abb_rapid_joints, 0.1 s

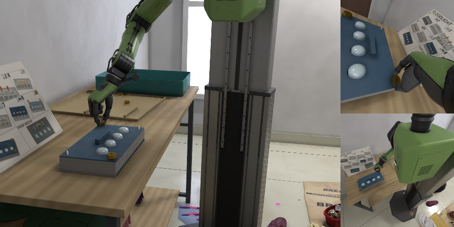R joints -43 50 114 -42 66, 283 -387 69, 1 -1 -100, 93 -38 1, 7, tips 5 32 125, 23 64 126, 7 45 69, -10 42 62. Torso joints 843. Base. Camera 1269 363 461, -86 -42 -28, -44 90 2
MoveAbsJ [-43.1,49.8,114.4,-42.1,66.3], vmax, fine, tool0;
g_MoveTo 7.2;
Set_thumb [4.6,32.1,124.6];
Set_index [23.1,63.8,125.9];
Set_middle [6.6,44.7,69.1];
Set_ring [-10.0,42.3,61.9];
Set_torso [842.7];
Set_base [0.0,0.0,0.0];

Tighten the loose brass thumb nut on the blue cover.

MoveAbsJ [-43.1,49.8,114.5,-42.3,66.3], vmax, fine, tool0;
g_MoveTo 0.0;
Set_thumb [15.6,40.1,122.6];
Set_index [17.1,55.8,123.9];
Set_ring [-9.9,42.3,61.1];
